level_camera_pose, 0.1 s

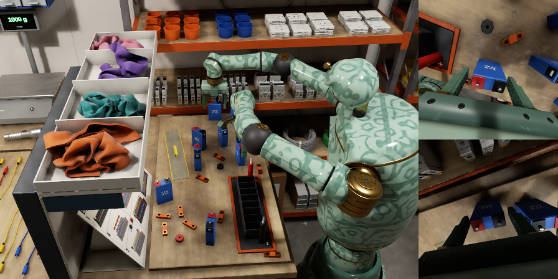R 9 984 1528, 0 100 0, 100 0 -3, 78. L 108 985 1229, 0 100 0, -20 0 98, 78. Base. Camera 1077, -1 61 79, 100 2 0
R502746632500600500600500497078 L527746557500600500480500598078 B500500500

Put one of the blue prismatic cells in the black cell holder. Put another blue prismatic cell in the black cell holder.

R502746632500600500600500497047 L527746557500600500480500598047
